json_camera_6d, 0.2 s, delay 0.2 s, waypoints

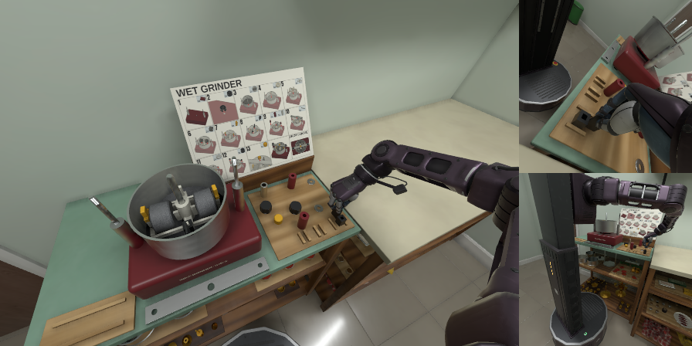R 242 107 608, 0 69 72, -95 22 -21, 0, tips 12 33 104, 20 43 106, 5 45 105, -8 33 52, -17 33 47. Base. Head -8 46. Camera 1395, 0 -69 -72
{"arm": {"position": [0.242, 0.107, 0.608], "rotation": [0.308, 0.685, -0.660, -0.951, 0.225, -0.211], "gripper": 0.000, "thumb": [0.012, 0.033, 0.104], "index": [0.020, 0.043, 0.106], "middle": [0.005, 0.045, 0.105], "ring": [-0.008, 0.033, 0.052], "little": [-0.017, 0.033, 0.047]}, "base": [0.000, 0.000, 0.000], "head": [-0.138, 0.803]}

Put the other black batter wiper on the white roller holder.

{"arm": {"position": [0.233, 0.069, 0.578], "rotation": [0.315, 0.687, -0.654, -0.949, 0.228, -0.218], "gripper": 0.000, "thumb": [0.015, 0.052, 0.097], "index": [0.017, 0.033, 0.102], "middle": [0.005, 0.039, 0.101], "ring": [-0.008, 0.033, 0.050], "little": [-0.017, 0.033, 0.044]}, "base": [0.001, 0.000, 0.000], "head": [-0.145, 0.803]}
